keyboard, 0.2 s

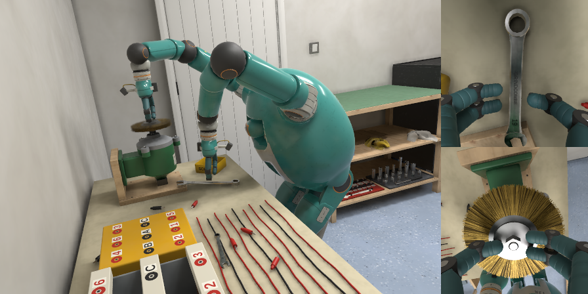R -280 221 1135, 0 100 1, -15 -1 99, 28, tips 0 -23 130, 12 22 131, -12 22 131. L -88 445 1092, -8 100 1, -9 0 -100, 30, tips 0 25 130, 12 -23 131, -12 -23 131. Base. Camera 1282, -3 29 96, 99 12 0

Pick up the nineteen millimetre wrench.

R> r5 L> f7 q2 x1
